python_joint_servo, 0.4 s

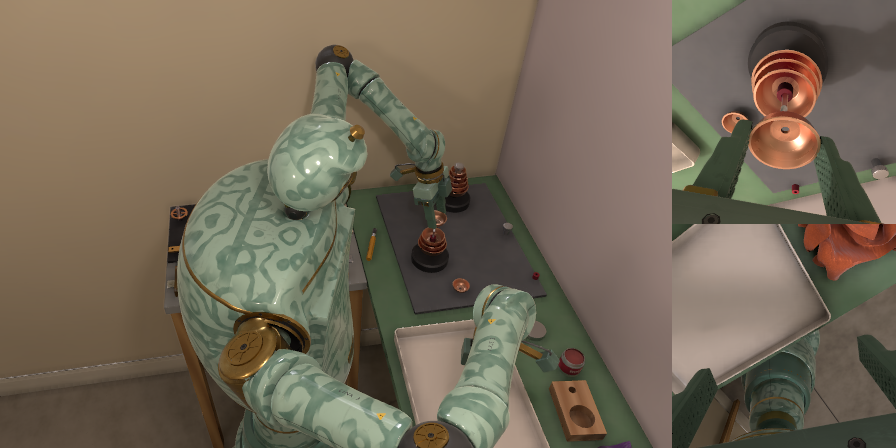R joints 119 33 -107 115 -101 94 -131, 394 -116 263, 0 0 -100, 0 -100 0, 110. L joints 44 110 -61 137 98 -60 31, 296 411 165, 25 -8 -97, 33 94 1, 49. Torso joints 392. Base. Camera 247 -686 1168, -14 71 -69, 98 19 0
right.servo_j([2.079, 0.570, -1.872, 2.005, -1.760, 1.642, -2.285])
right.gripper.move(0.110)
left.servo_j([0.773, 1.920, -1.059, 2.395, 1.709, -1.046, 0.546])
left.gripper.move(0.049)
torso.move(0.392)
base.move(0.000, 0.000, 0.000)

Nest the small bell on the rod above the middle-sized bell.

left.servo_j([0.767, 1.913, -1.068, 2.402, 1.685, -1.037, 0.561])
left.gripper.move(0.045)
